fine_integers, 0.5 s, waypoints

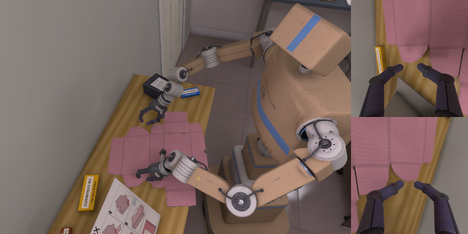R 607 -150 61, 61 15 -78, 78 1 62, 21, tips 0 -20 145, 0 17 144. L 606 158 63, 61 -14 -78, -79 -1 -61, 30, tips 0 25 145, 0 -22 145. Base. Camera 505 668 1067, -4 -64 -77, -100 5 1
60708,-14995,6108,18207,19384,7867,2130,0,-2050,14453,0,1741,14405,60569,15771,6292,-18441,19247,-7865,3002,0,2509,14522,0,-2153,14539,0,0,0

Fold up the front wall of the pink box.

56556,-10526,8752,12645,24444,7463,3197,0,-2450,14653,0,2441,14705,51221,14583,7664,-17823,20553,-10541,3498,0,2609,14622,0,-2553,14639,8,11,2
